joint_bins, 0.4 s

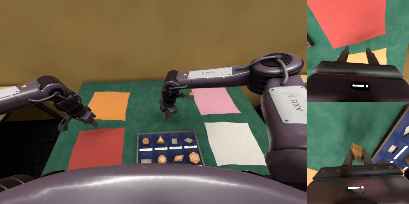R joints 93 22 -117 93 -64 1 40, 465 -80 899, 0 0 -100, -85 -52 0, 29. L joints 107 75 -125 116 -71 -4 112, 379 350 943, 0 0 -100, 30 95 0, 53. Torso joints 804. Base. Head 0 54. Camera 129 2 1505, 58 0 -82, 0 -100 0

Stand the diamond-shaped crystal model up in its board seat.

129 159 130 167 123 111 183 54 128 128 128 128 128 128 128 122 128 128 128 128 128 128
